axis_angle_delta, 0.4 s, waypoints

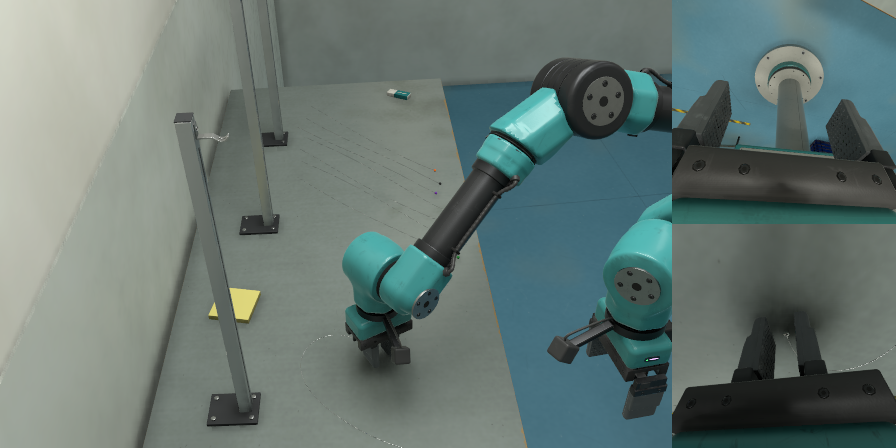R 779 -108 26, 0 1 -100, 95 31 0, 22. L 512 138 181, 0 0 -100, 0 -100 0, 94. Camera 930 704 942, -9 -78 -62, -98 16 -6

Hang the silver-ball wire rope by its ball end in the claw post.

right position: -0.2 0.1 -1.3; rotation: -0.05 0.01 1.00 5.3
